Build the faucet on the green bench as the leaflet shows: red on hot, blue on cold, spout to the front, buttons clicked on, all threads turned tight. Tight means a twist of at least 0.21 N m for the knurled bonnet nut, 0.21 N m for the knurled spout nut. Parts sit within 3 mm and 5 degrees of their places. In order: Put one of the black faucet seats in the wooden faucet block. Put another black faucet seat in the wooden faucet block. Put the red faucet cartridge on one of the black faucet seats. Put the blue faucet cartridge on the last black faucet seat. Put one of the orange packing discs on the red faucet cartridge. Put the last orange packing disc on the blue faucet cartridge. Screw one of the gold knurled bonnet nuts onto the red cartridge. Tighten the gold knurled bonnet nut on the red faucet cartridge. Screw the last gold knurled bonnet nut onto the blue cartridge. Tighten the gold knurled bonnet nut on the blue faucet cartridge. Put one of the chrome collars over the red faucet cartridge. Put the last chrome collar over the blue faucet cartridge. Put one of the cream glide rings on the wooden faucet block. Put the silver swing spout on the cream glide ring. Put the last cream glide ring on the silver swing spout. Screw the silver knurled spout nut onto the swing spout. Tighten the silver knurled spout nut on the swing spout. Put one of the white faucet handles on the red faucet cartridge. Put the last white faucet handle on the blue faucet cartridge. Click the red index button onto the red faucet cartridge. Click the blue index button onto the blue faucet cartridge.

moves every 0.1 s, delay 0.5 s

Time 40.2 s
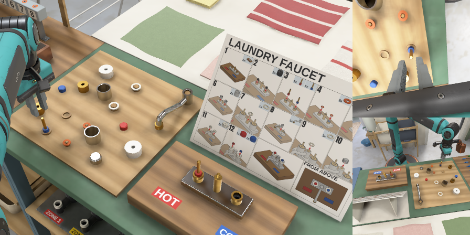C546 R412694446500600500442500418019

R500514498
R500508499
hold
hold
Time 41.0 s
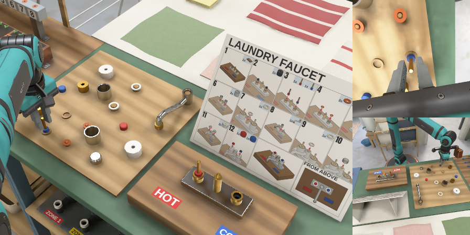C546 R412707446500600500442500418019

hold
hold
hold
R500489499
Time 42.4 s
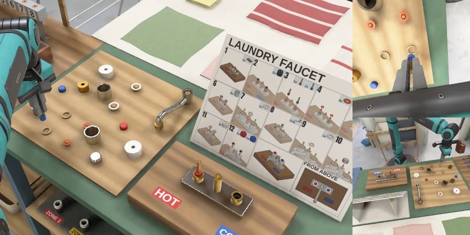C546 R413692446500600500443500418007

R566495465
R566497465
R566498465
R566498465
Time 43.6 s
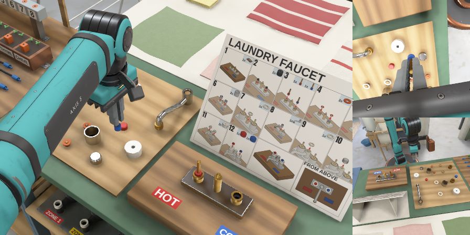C546 R469674417499600500443500418007

R566498465
R566499465
R566501466
R562506468
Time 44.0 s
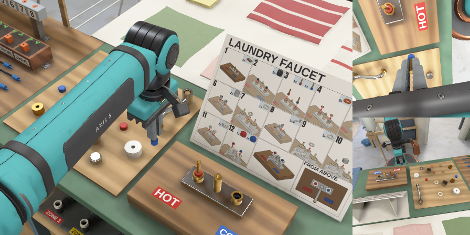C546 R491673406499600500443500418007

R556512471
R541517478
R526518486
R512513493
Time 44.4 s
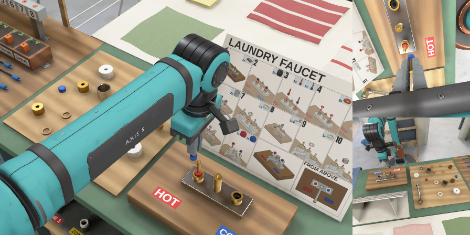C546 R512673395499600500443500418007

R504507497
hold
hold
hold
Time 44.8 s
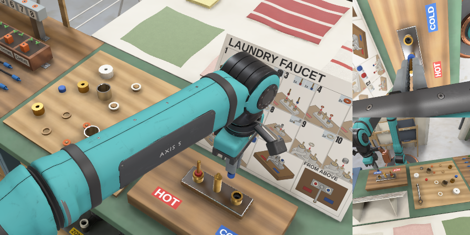C546 R531676385499600500442500418007

hold
hold
R498499500
hold
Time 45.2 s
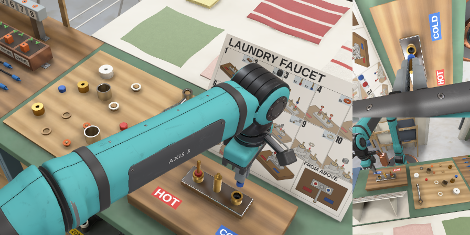C546 R534679384500600500442500418007

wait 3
R499505500
R499511500
R499519500
R499523499
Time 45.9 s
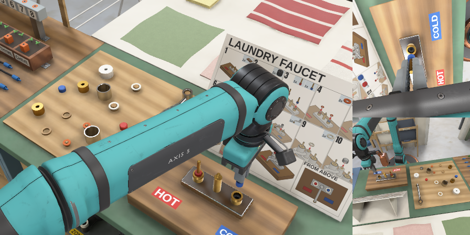C546 R534679384500600500442500418007

R499521499
R499516499
R499510499
R499506499
R499503499
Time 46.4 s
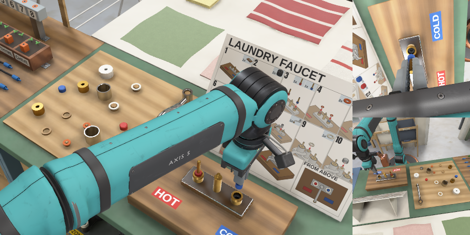C546 R534682384500600500442500418007

R499502500
R499502500
hold
hold
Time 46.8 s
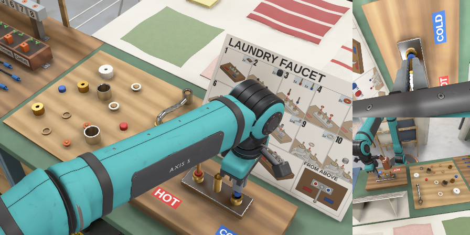C546 R534689384500600500442500418007

hold
hold
R499501499
R499502499
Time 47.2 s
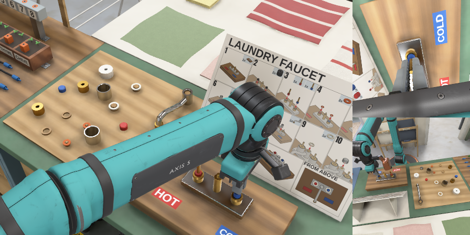C546 R534690384500600500442500418007

R499503499
R499503500
hold
R499500500500500500510
R499499499500500500509
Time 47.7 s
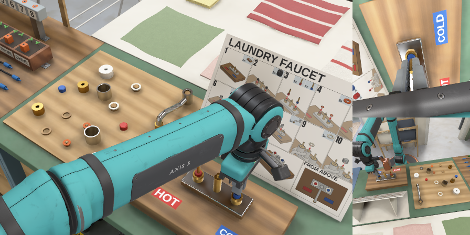C546 R534691384500600500442500418007

hold
R499499499
hold
hold
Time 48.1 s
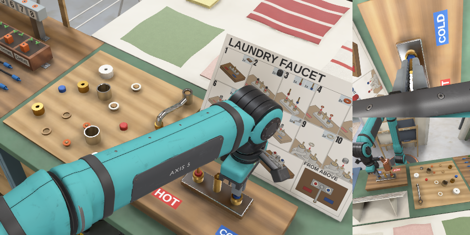C546 R534692384500600500442500418007

R499490500
R498480500
R490467506
R479462513501500500516
R464467524
R453478531
